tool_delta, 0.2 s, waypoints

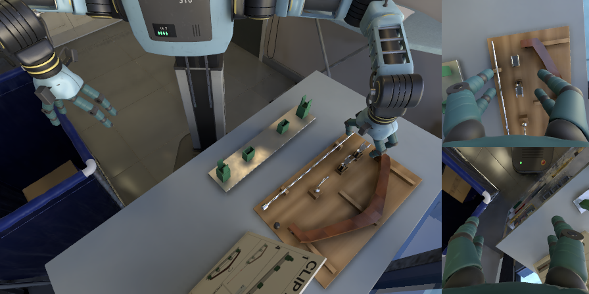R -347 408 376, 0 100 0, 100 0 -8, 112, tips 19 -66 131, 19 66 131, -19 66 131, -19 -66 131. L 388 543 385, 24 96 16, 49 2 -87, 69, tips 19 43 131, 19 -43 131, -19 -43 131, -19 42 131. Base. Camera 682, -3 83 56, 100 4 0

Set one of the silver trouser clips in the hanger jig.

R500500500 L511503542502502483501t500501500i500499500m500499500r500501500 B500500500
